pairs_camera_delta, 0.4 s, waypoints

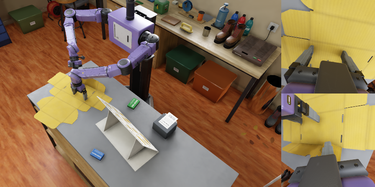R -496 -134 1665, 4 95 30, -93 -8 36, 0. L -449 14 1595, -6 66 74, -86 -42 30, 94. Base. Camera 2065, 6 -66 -75

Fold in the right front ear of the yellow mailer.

R: position x=-3 y=-13 z=-10 rotation rx=-0.8 ry=+3.1 rz=+1.2 grip=+1 | L: position x=+0 y=+8 z=+12 rotation rx=+0.3 ry=+0.5 rz=+0.3 grip=+1 | base forward=+0 left=+0 turn_left=+0.0
